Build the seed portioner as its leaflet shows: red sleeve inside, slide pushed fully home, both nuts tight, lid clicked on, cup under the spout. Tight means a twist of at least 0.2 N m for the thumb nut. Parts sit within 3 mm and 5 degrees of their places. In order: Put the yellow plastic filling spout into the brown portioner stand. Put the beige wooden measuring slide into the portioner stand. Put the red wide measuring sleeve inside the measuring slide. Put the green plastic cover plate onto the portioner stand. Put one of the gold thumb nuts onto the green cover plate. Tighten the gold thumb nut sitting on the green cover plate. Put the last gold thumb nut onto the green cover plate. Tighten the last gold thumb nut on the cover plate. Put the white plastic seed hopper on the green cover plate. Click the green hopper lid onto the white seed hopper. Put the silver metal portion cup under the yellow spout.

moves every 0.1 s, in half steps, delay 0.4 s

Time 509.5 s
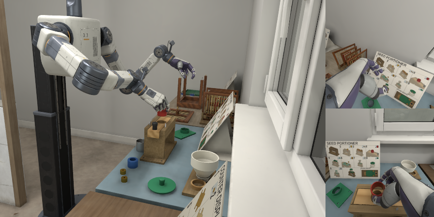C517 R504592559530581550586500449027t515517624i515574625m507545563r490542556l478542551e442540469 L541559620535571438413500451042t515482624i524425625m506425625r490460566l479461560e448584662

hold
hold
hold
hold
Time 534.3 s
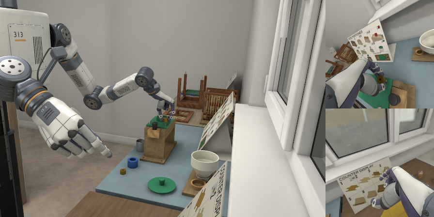C517 R471559375561571535549500413040t515509624i515585625m506544574r490540566l478539559e355516345 L509597540500600500409500459019t515470624i524438625m506436625r490457556l478459551e421583568

L504514497
L504516497
L503514499
L500514500
L500514500
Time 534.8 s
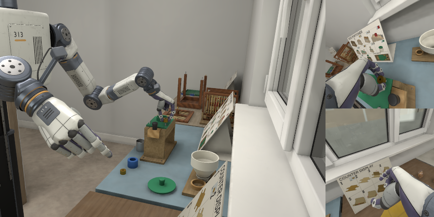C517 R471559375561571535549500413040t515509624i515585625m506544574r490540566l478539559e355516345 L509598540500600500409500459019t515470624i524438625m506436625r490457556l478459551e421583568

L500510500
hold
hold
hold
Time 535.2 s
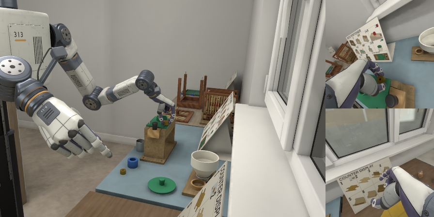C517 R471559375561571535549500413040t515509624i515585625m506544574r490540566l478539559e355516345 L509601539500600500409500459018t515470624i524438625m506436625r490457556l478459551e420584568

hold
L499502502500514500500
L498502504500536500500e488486544
L498502504500570500500
L499502502500600500500t499490497
L499502502500616500500
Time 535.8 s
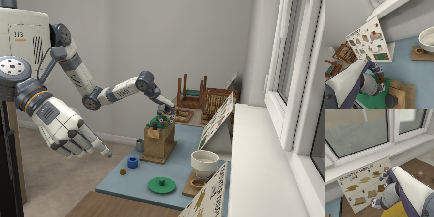C517 R471559375561571535549500413040t515509624i515585625m506544574r490540566l478539559e355516345 L509602540500600500409500459018t515470624i524438625m506436625r490457556l478459551e419584568

L499502502497610501500
L501500503498572499500
L502500501498530499500
hold
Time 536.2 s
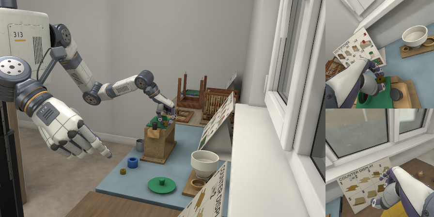C517 R471559375561571535549500413040t515509624i515585625m506544574r490540566l478539559e355516345 L509602540500600501400500501018t516470624i524438626m506436625r490457556l478459551e417579580

hold
Lt499493499i499505499m500503499
hold
hold
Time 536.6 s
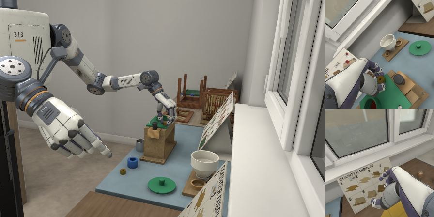C517 R471559375561571535549500413040t515509624i515585625m506544574r490540566l478539559e355516345 L509602540500600500414500551018t516471624i524438625m506436625r490457556l478459551e418570591

Lt499496499i500502499m500501499
Lt500500499i500500499m500501500
Lt500502500i500498500m500498500
Lt500504500i500496500m500496500
Lt500508500i500490500m500491500r500501502l500501501
Lt500506500m500494500r500502506l501502505
Lt500503500i500495500r500501504l500501504
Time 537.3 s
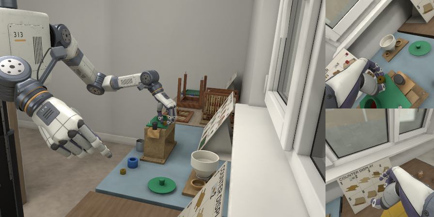C517 R471559375561571535549500413040t515509624i515585625m506544574r490540566l478539559e355516345 L509602540500600500414500551020t515472625i524437625m506436625r490457556l478459551e418570591

Lr500503504
L504500497r500502504l501501504
L511502492l501501504
L520502492l501501504
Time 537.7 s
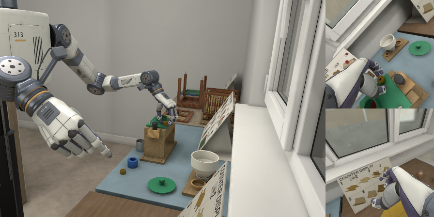C517 R471559375561571535549500413040t515509624i515585625m506544574r490540566l478539559e355516345 L509602540500600500414500551035t515479624i524428625m506428625r490458558l478460552e418570591

L530502500r500499501
L533500502r500499501l500500501
L534500500t499495499r500499501
L532500490500502500500t498490499r500500501
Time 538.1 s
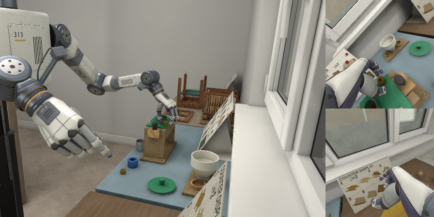C517 R471559375561571535549500413040t515509624i515585625m506544574r490540566l478539559e355516345 L510602539500600500414500551036t515479625i524427625m506428625r490461564l479461558e419570591

L528500481t500487499r500500501
L520498472t503486499
L505500469t506488499
L493498471t506493499
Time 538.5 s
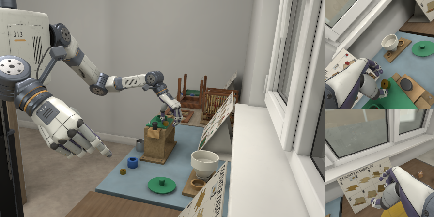C517 R471559375561571535549500413040t515509624i515585625m506544574r490540566l478539559e355516345 L515602540500600500414500551045t515488625i524427625m506428625r490460565l479461560e423570588

L484500478t505498500
L479500489t501504501
L474502498t499506501
L475500509t498506501
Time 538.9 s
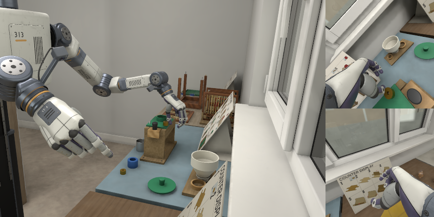C517 R472559375561571535549500413040t515509624i515585625m506544574r490540566l478539559e355516345 L520602536500600500414500552031t513474624i524427625m506428625r490460566l479461560e428570584

L477500517t498507501
L484500526t497509501
L492502532t495510501
L505502532t494509501
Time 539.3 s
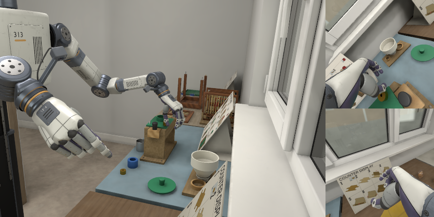C517 R471559375561571535549500413040t515509624i515585625m506544574r490540566l478539559e355516345 L516602532500600500414500551030t517472624i524427625m506428625r490460566l479461560e426572585

L518502530t491508500
L528502520t490502499
L532500508t491496499
L529500493t496493499
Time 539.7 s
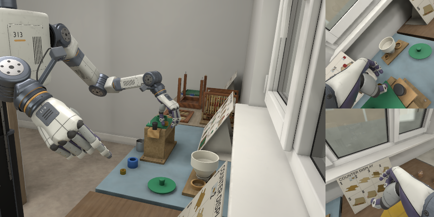C517 R471559375561571535549500413040t515509624i515585625m506544574r490540566l478539559e355516345 L512602535500600500414500551034t521476624i524427625m506428625r490460566l479461560e422571588

L524498481t500493500
L515498476t502494500
L505500473t505494500
L495502475t507495500
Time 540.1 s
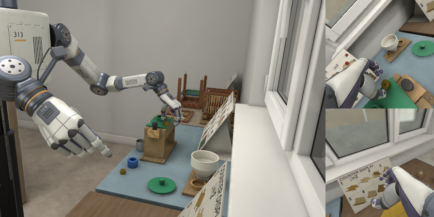C517 R471559375561571535549500413040t515509624i515585625m506544574r490540566l478539559e355516345 L516602540500600500414500551044t510487624i524427625m506428625r490460566l479461560e424570588

L483502477t508497500
L476502485t508500501
L470502497t506503501
L470500509t504505501
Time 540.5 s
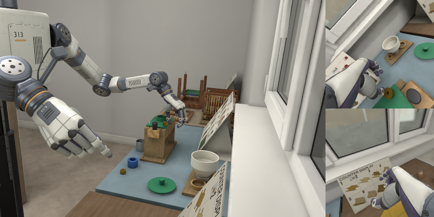C517 R471559375561571535549500413040t515509624i515585625m506544574r490540566l478539559e355516345 L520602536500600500414500551036t508479624i524427625m506428625r490460566l479461560e428570585

L476500519t501506501
L485500524t498506501
L497502528t496506501
L502500526t494505500
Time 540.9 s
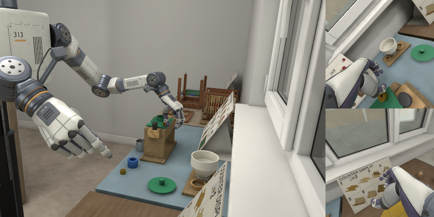C517 R471559375561571535549500413040t515509624i515585625m506544574r490540566l478539559e355516345 L516602532500600500414500551030t517473624i524427625m506428625r490460566l479461560e426571585

Lt492504500
Lt490501500
Lt491498499
Lt493495499
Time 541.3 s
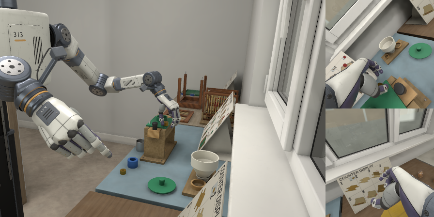C517 R471559375561571535549500413040t515509624i515585625m506544574r490540566l478539559e355516345 L512602536500600500414500551035t522478625i524427625m506428625r490460566l479461560e422571588

Lt494494499
Lt496492499
L507500504t497491499
L516500508t498490499
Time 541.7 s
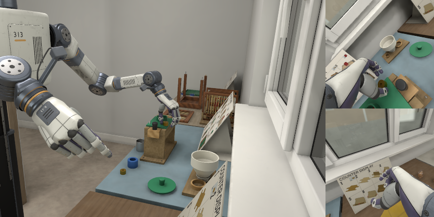C517 R471559375561571535549500413040t515509624i515585625m506544574r490540566l478539559e355516345 L512602538500600500414500551042t516485625i524427625m506428625r490460566l479461560e421570589

L526498511t499489499
L532498504t499488498
L533498493t501487498
L528498481t504489499
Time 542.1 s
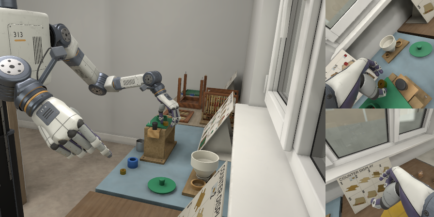C517 R471559375561571535549500413040t515509624i515585625m506544574r490540566l478539559e355516345 L512602538500600500414500551042t513484625i524427625m506428625r490460566l479461560e421570589

L519498474t506492499
L505500473t505498500
L496500478t503503501
L487500482t501506501
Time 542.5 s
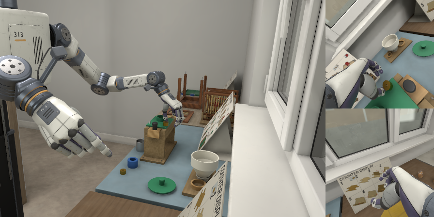C517 R471559375561571535549500413040t515509624i515585625m506544574r490540566l478539559e355516345 L517602539500600500414500551035t509478624i524427625m506428625r490460566l479461560e425569588

L482500488t500506501
L475500496t500505501
L472502505t500507501
L473502517t500508501
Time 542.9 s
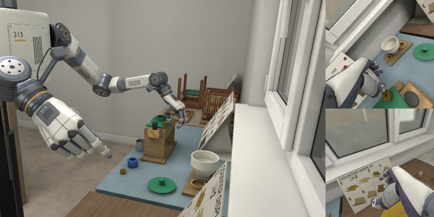C517 R471559375561571535549500413040t515509624i515585625m506544574r490540566l478539559e355516345 L519602534500600500414500551029t515472623i524427625m506428625r490460566l479461560e428570584

L480502525t498510501
L492502532t496511501
L505502532t494509501
L516502529t492506500
